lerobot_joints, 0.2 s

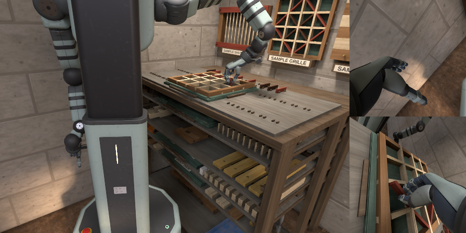R joints 133 57 -70 93 -68 -43 -122, 178 -504 890, 5 2 -100, 28 96 3, 3, tips 14 30 104, 20 46 105, 4 45 106, -8 36 46. L joints 24 1 9 53 34 66 42, 155 257 490, 7 3 -100, -90 -42 -8, 81, tips 13 10 103, 18 -89 104, 3 -89 105, -11 -90 102. Torso joints 769. Base. Camera -823 -126 1150, 91 -10 -40, -10 -99 3
{"right_j1.pos": 132.6, "right_j2.pos": 56.8, "right_j3.pos": -70.3, "right_j4.pos": 93.4, "right_j5.pos": -68.2, "right_j6.pos": -43.3, "right_j7.pos": -121.5, "right_grip.pos": 3, "right_thumb_x.pos": 14.1, "right_thumb_y.pos": 30.2, "right_thumb_z.pos": 104.3, "right_index_x.pos": 20.2, "right_index_y.pos": 45.6, "right_index_z.pos": 104.7, "right_middle_x.pos": 4.4, "right_middle_y.pos": 45.2, "right_middle_z.pos": 105.5, "right_ring_x.pos": -8.3, "right_ring_y.pos": 36.0, "right_ring_z.pos": 46.5, "left_j1.pos": 24.0, "left_j2.pos": 0.6, "left_j3.pos": 8.6, "left_j4.pos": 52.9, "left_j5.pos": 34.0, "left_j6.pos": 65.8, "left_j7.pos": 42.3, "left_grip.pos": 100, "left_thumb_x.pos": 12.6, "left_thumb_y.pos": 10.3, "left_thumb_z.pos": 103.3, "left_index_x.pos": 17.8, "left_index_y.pos": -89.0, "left_index_z.pos": 104.3, "left_middle_x.pos": 3.4, "left_middle_y.pos": -89.5, "left_middle_z.pos": 105.3, "left_ring_x.pos": -10.6, "left_ring_y.pos": -90.1, "left_ring_z.pos": 102.1, "t1.pos": 769.0, "forward.pos": 0.0, "left.pos": 0.0, "turn_left.pos": 0.0}

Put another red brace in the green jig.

{"right_j1.pos": 132.3, "right_j2.pos": 57.2, "right_j3.pos": -70.0, "right_j4.pos": 93.0, "right_j5.pos": -67.8, "right_j6.pos": -43.5, "right_j7.pos": -121.6, "right_grip.pos": 0, "right_thumb_x.pos": 14.8, "right_thumb_y.pos": 50.1, "right_thumb_z.pos": 96.5, "right_index_x.pos": 18.2, "right_index_y.pos": 37.2, "right_index_z.pos": 101.4, "right_middle_x.pos": 4.3, "right_middle_y.pos": 35.1, "right_middle_z.pos": 100.3, "right_ring_x.pos": -8.2, "right_ring_y.pos": 35.6, "right_ring_z.pos": 46.8, "left_j1.pos": 24.1, "left_j2.pos": 0.7, "left_j3.pos": 8.7, "left_j4.pos": 53.0, "left_j5.pos": 34.0, "left_j6.pos": 65.9, "left_j7.pos": 42.4, "left_grip.pos": 100, "left_thumb_x.pos": 12.6, "left_thumb_y.pos": 10.3, "left_thumb_z.pos": 103.3, "left_index_x.pos": 17.8, "left_index_y.pos": -89.0, "left_index_z.pos": 104.3, "left_middle_x.pos": 3.4, "left_middle_y.pos": -89.5, "left_middle_z.pos": 105.3, "left_ring_x.pos": -10.6, "left_ring_y.pos": -90.1, "left_ring_z.pos": 102.1, "t1.pos": 768.8, "forward.pos": -0.2, "left.pos": -0.1, "turn_left.pos": 0.0}
